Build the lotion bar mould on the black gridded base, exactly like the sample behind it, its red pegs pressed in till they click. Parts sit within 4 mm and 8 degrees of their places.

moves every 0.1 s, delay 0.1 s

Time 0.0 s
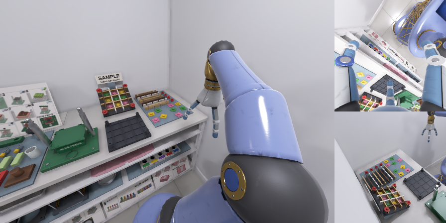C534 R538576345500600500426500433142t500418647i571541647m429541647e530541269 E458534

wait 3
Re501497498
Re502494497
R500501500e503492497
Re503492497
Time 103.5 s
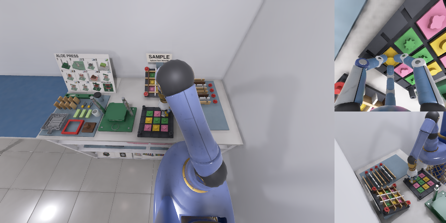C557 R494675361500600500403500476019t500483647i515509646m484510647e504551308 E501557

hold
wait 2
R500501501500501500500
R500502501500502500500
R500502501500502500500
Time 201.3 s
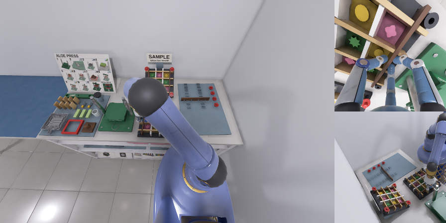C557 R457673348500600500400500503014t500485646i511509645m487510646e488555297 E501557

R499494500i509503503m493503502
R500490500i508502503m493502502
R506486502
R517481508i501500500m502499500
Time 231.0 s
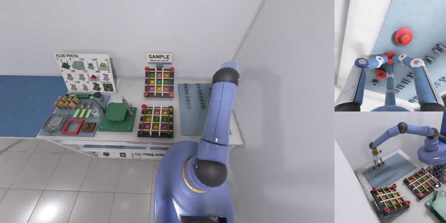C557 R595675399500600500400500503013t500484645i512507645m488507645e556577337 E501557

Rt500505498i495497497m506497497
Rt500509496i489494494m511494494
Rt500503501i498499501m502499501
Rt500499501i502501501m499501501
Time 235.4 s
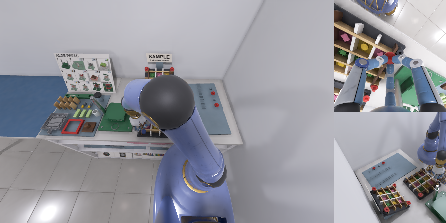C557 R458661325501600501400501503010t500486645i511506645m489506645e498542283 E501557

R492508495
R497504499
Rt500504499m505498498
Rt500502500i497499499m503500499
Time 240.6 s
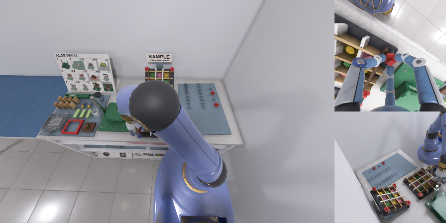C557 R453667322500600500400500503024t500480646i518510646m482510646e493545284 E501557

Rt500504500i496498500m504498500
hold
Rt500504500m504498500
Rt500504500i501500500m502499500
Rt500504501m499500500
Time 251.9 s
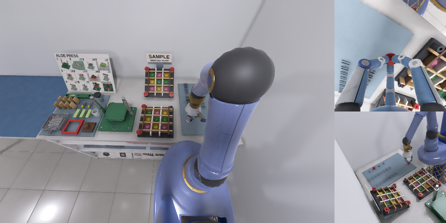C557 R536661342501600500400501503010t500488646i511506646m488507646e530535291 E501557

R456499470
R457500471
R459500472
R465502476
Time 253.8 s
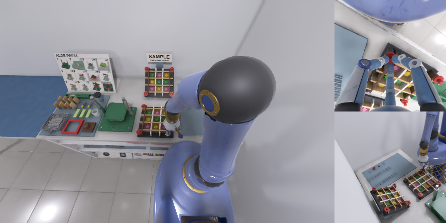C557 R505665321500600499400500503010t500488646i511506646m488507646e524533282 E501557

R500504500
R500505500
R500506500
R500506500
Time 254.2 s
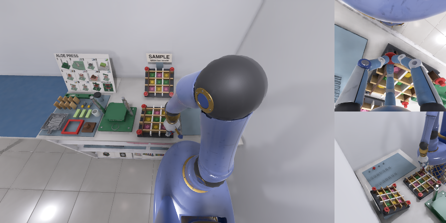C557 R505666321500600499400500503009t500488646i511506646m488507646e522534284 E501557

R500507500
R500508500i487496493
R500509500
R500507500
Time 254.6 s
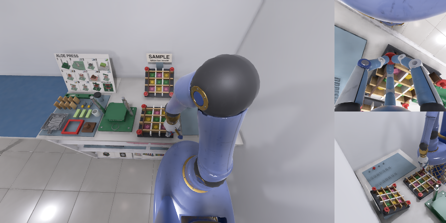C557 R505668321500600499400500503009t500488646i511506645m488507646e521535285 E501557

Ri488493494
R499505501
R499503501
R500500501
R500500501
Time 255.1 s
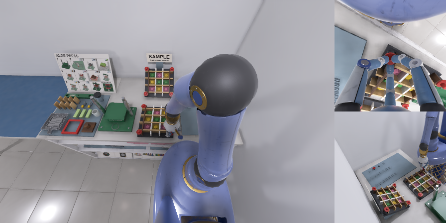C557 R505668321500600499400500503009t500488645i511506645m488507645e521535286 E501557

hold
hold
R500500500
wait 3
Rt500508497i490495495m510495495
Rt500503499i497498499m503498499
Rt500499500i501500500m499500500
Rt500499500i501501500m499500500
Rt500498500i501501500m499501500
Rt500498500i502501500m498501500
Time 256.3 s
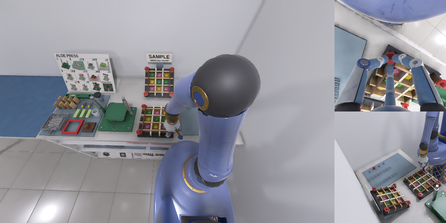C557 R505668321500600499400500503013t500487646i513506646m486508646e521534285 E501557

Rt500494500i504503500m496503500
Ri504503500
Rt500496500
Rt500498500
R500499500
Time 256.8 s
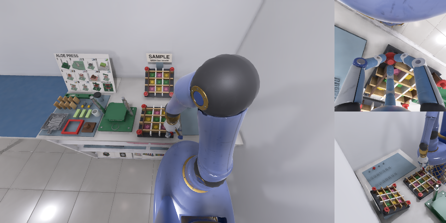C557 R505668321500600499400500503023t500481646i517509646m483510646e521534285 E501557

R500494501i501501500
R502488502
R510483510
R519482520
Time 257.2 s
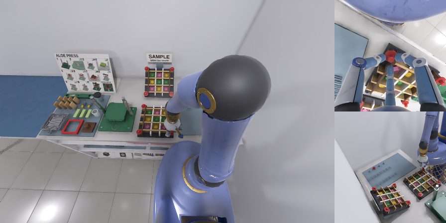C557 R506665322500600499400500503025t500479646i518510646m482511646e523534283 E501557

R529488529
R535496536
R538500539
R539500539
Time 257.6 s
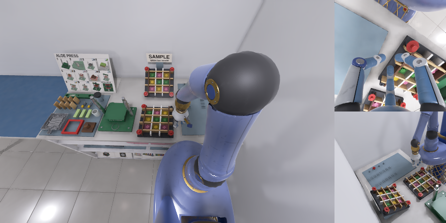C557 R517660333499600499400499503026t500479646i518510646m482511646e527533285 E501557

R540500539
R539501539501500499500
R539501538
R539500538
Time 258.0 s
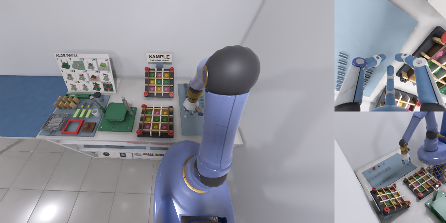C557 R535660352499600499400499503026t500479646i518510646m482511646e529537297 E501557

R538500539e506515529
R538500539
R538500538
R539500538
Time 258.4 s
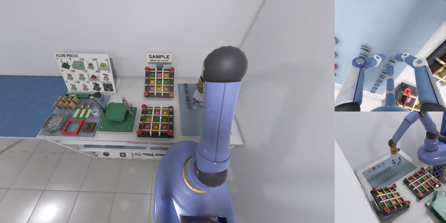C557 R552660370499600499400499503026t500479646i518510646m482511646e533544310 E501557

R538501539
R537501539
R537500539
R538500538
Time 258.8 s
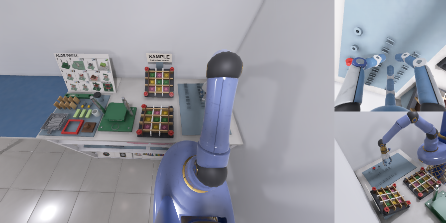C557 R568660387499600498400499503026t500479646i518510646m482511646e540554323 E501557

R538501539
R537501539
R536502539
R534506536
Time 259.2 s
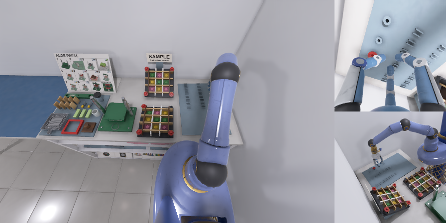C557 R585660404499600498400499503026t500479646i518510646m482511646e551569334 E501557

R525515527501499499500
R514522517
R506520508
R502513503
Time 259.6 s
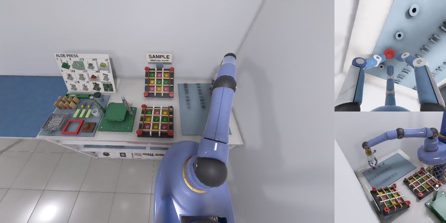C557 R595667414500600498400500502026t500479646i518510646m482511646e562590341 E501557

R500506501
hold
hold
hold
hold
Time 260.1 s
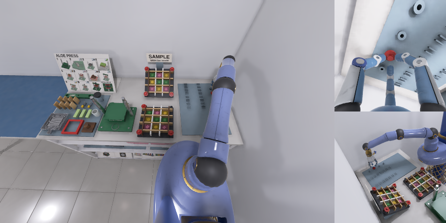C557 R595670414500600499400500503026t500479646i518510646m482511646e562592342 E501557

R500504500i499500500
R500508500t500504499i495497498m504497498
R500510501t500502500i499499500m501499500
R500511500t500502499i498499499m502499499
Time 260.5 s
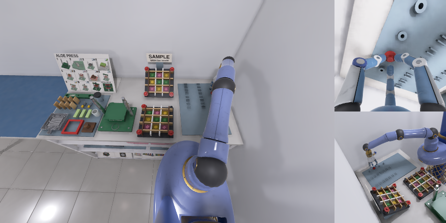C557 R595672414500600499400500503021t500481646i516509645m484509645e562593342 E501557

R500508500t500505498i494496497m506496497
R500504500501500500500t500499500i500500501m499500500
R500502500t500502499i497498499m503498499
Rt500505498i493496497m507497497
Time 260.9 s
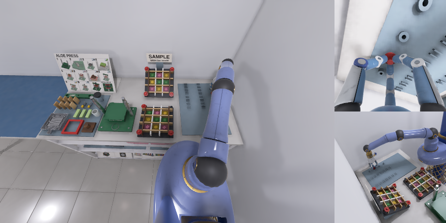C557 R595675414500600500400500503016t500483645i514508645m486508644e562594342 E501557

Rt500508497i490494495m510495496
Rt500496503i505503503m496503503
Rt500494503i506504503m494504504
Rt500494503i507505503m494504503
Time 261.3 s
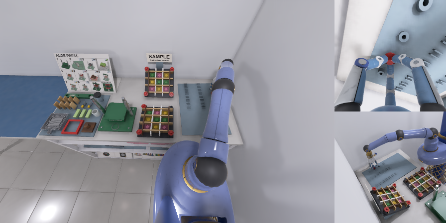C557 R595675414500600500400500503015t500484646i513507645m486508645e562594342 E501557

Rt500498500i503502501m498501501
Ri500501500
R500499500i499499499
hold
Ri499499500
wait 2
Rt500505500i496498500m505497499
Ri495498500
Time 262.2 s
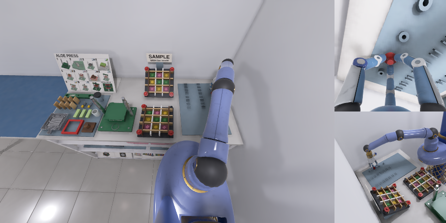C557 R595675414500600500400500503023t500481646i516509647m483510647e562594342 E501557

Rt500505500i495497500m505497500
Rt500505500i495497500m504498500
Rt500505500i499499500m499500500
Rt500503498i495497497m505497497
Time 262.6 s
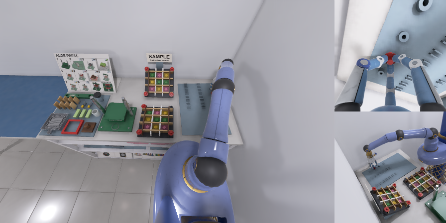C557 R595675414500600500400500503013t500486647i512507647m487508647e562594342 E501557

Rt500506496i489494494m511494494
Rt500508495i487492492m513492492
Rt500506497i490494495m510494495
Rt500506497
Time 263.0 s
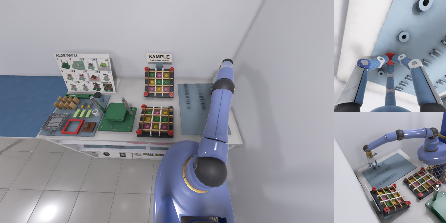C557 R595675414500600500400500503011t500487646i511507647m488507646e562594342 E501557

Ri490495495m510495495
Rt500507496i490495494
hold
Rm511494494
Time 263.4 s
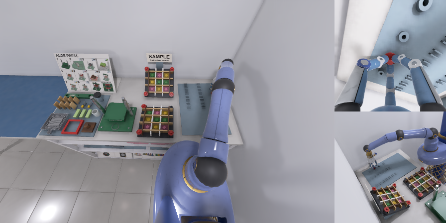C557 R595675414500600500400500503010t500487646i511506647m488507646e562594342 E501557

Ri489494494
R500496500t500508497m512494494
R500491500
R500482500t500508496i488494493
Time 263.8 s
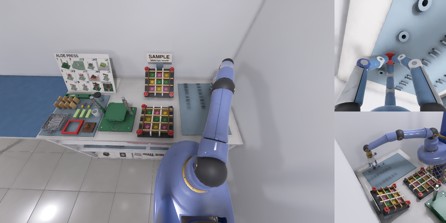C557 R595674414500600500400500503010t500487646i511506646m488507646e562594342 E501557

R499471499m512493493
R489469494t500509496e487474495
R472476486m513493493e472459492
R459486481t500509495i487493492m514493492
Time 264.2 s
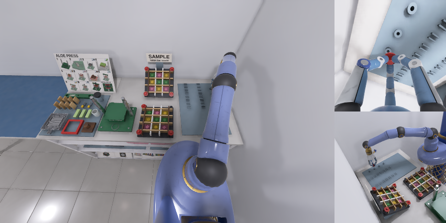C557 R591663413500600500400500503010t500487646i511506646m488507646e560587340 E501557

R454494479
R453498478499501500500
R452499478
R452500478
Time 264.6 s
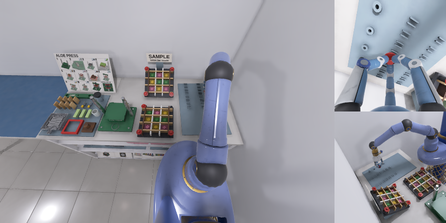C557 R574661404500600501400500503010t500487646i511506646m488507646e545568334 E501557

R452500478
R453499479
R453499479
R453500479e476485483
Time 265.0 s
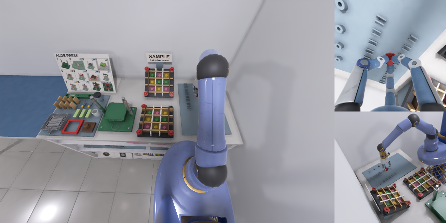C557 R551660394501600500400501503010t500487646i511506646m488507646e534558326 E501557

R453500478e476487483
R453500478500500501500e478488483
R452499478
R453499479
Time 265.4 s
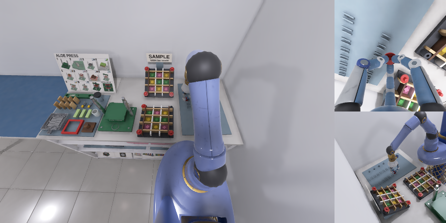C557 R530661384500600501400500503010t500487646i511506646m488507646e524552318 E501557

R454500480
R459502482
R466504484
R477506489
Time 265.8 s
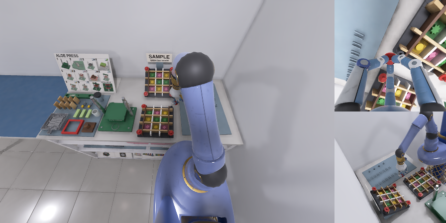C557 R513661376500600501400500503010t500487646i511506646m488507646e516548312 E501557

R488508494
R496507498i487495493m514492492
R499503500
hold
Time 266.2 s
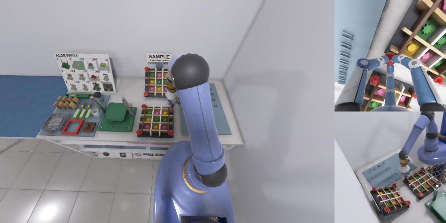C557 R506664372500600500400500503010t500487646i511506646m488507646e513549311 E501557

hold
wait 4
R499501500500500501500
R498502500500500502500
R498503500500500502500
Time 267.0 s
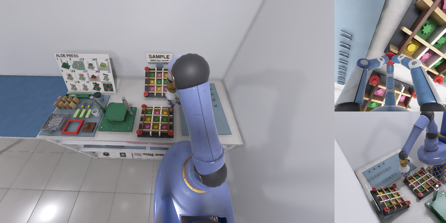C557 R506664373499600500400499503010t500487646i511506646m488507646e514549311 E501557

R499504500
R500504500
R500504500
R500505500
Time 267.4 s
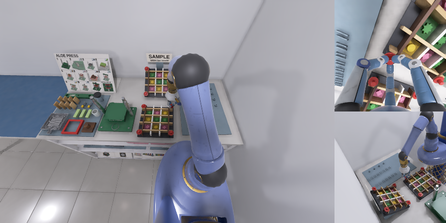C557 R506666373498600500400498503010t500487646i511506646m488507646e514550312 E501557

R500505500
R500506500
R500506500
R500507500
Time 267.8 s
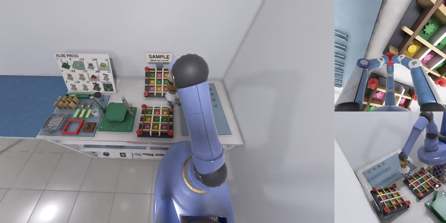C557 R506668373498600500400498503010t500487645i511506646m488507646e514550313 E501557

R500509500
R500509500500500500500
hold
R500504500
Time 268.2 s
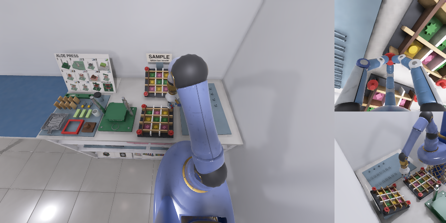C557 R506669373497600501400497503010t500487645i511506646m488507646e514551314 E501557

R500502500
R500500500
R500499500
hold
hold
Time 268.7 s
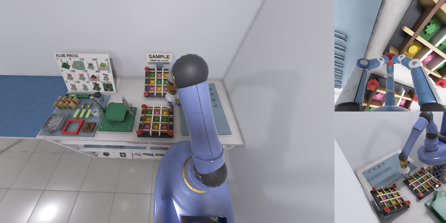C557 R506669373497600500400497503010t500487646i511506646m488507646e514551313 E501557

Rt500506498i491496496m510495495
Rt500501499i498499499m502499499
Rt500499500i501500500m499500500
Rt500499500i501501500m499501500
Rt500498500i501501500m499501500
Rt500498500i502501500m498501500
Rt500493500i507504500m494504500
Rt500487500i511507500m489506500
Rt500483501i515509500m486508500
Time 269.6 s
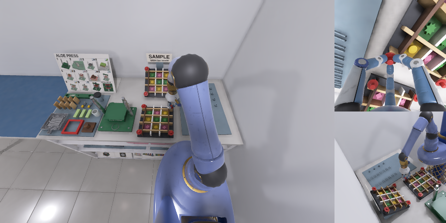C557 R506669373497600500400497503019t500482646i515508646m484509646e514551313 E501557

Rt500483501i515509500m485509500
hold
Rt500495500
hold
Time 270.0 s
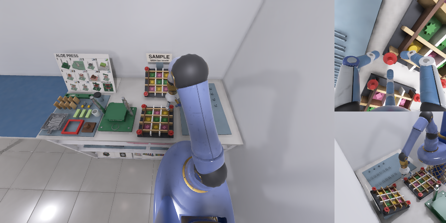C557 R506669373497600500400497503054t500464647i530517646m470517647e514551313 E501557

hold
R500498500
R500494500
R500486499
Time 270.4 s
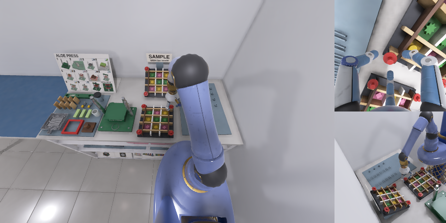C557 R506668373498600500400497503062t500461647i533519646m466520647e514550313 E501557

R502475499e502490487
R507467498e505487483
R516464496
R523465494
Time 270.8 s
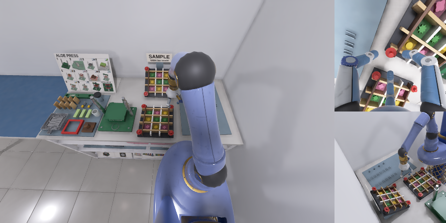C557 R508656372497600501400497503062t500461647i533519646m466520646e516546308 E501557

R524473493
R522481493
R516489495
R509494498
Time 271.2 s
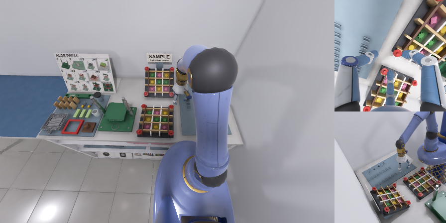C557 R518646369497600501400497503062t500461647i533519646m466520646e522540301 E501557

R504498499
R501499500
hold
hold
